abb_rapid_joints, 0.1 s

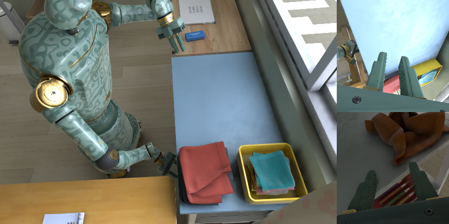R joints 58 24 -108 64 -3 -74 -29, 588 -241 524, 85 -23 -47, -25 -97 2, 48. L joints 85 37 -40 126 124 -137 29, 512 140 1012, 46 -28 -85, 88 0 48, 20. Torso joints 193. Base. Camera 677 -617 1695, -17 52 -83, 97 22 -6
T_ROB_R: MoveAbsJ [57.9,24.2,-107.9,64.3,-2.8,-73.8,-29.0], vmax, fine, tool0;
T_ROB_R: g_MoveTo 48.1;
T_ROB_L: MoveAbsJ [85.4,36.7,-40.0,125.6,123.6,-136.6,29.1], vmax, fine, tool0;
T_ROB_L: g_MoveTo 19.9;
Set_torso [192.7];
Set_base [0.0,0.0,0.0];

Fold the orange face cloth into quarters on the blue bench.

T_ROB_R: MoveAbsJ [58.4,24.3,-108.5,64.0,-2.6,-73.3,-28.7], vmax, fine, tool0;
T_ROB_L: MoveAbsJ [85.5,36.7,-40.1,125.6,123.6,-136.6,29.1], vmax, fine, tool0;
Set_base [-0.2,0.2,0.0];
